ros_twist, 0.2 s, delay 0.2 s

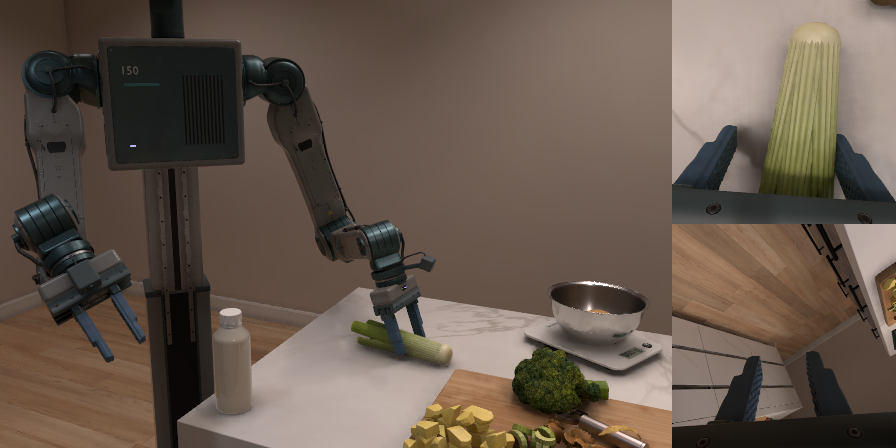R 708 -143 192, 59 43 -68, -27 90 33, 36. L 482 394 22, 27 22 -94, 61 -79 -1, 75. Camera 1569 -141 552, -92 32 -23, 33 94 0

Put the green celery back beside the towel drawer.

right_twist: {linear: {x: 0.000, y: 0.000, z: 0.000}, angular: {x: 0.00, y: 0.00, z: 0.00}}
right_gripper: {position: 0.036}
left_twist: {linear: {x: -0.018, y: -0.017, z: 0.120}, angular: {x: 0.00, y: 0.00, z: 0.00}}
left_gripper: {position: 0.075}
